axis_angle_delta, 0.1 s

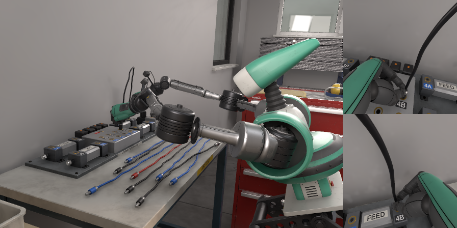R 836 -177 100, 30 56 -77, 87 -50 -3, 0, tips 16 39 125, 17 54 126, 6 45 62, -11 43 56, -22 42 51. L 764 22 97, 38 -56 -73, -86 -50 -6, 0, tips 13 -41 123, 17 -50 125, 6 -44 69, -10 -40 62, -21 -40 56. Base. Camera 76 1103 413, 38 -90 -21, -92 -40 5

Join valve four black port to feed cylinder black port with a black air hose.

right position: 0.0 -0.1 -3.0; rotation: -0.43 0.90 -0.01 1.2; thumb: 0.1 1.6 -0.5; index: 0.3 -1.7 -0.6; middle: 0.0 0.0 0.3; ring: 0.0 -0.1 0.2; little: 0.1 -0.1 0.2
left position: 0.1 -0.3 0.0; rotation: -0.34 -0.07 -0.94 0.2; thumb: 0.3 -0.6 -0.2; index: 0.2 1.1 -0.4; middle: 0.0 0.0 0.0; ring: 0.0 0.0 0.0; little: 0.0 0.0 0.0
base: 0.0 0.0 0.0
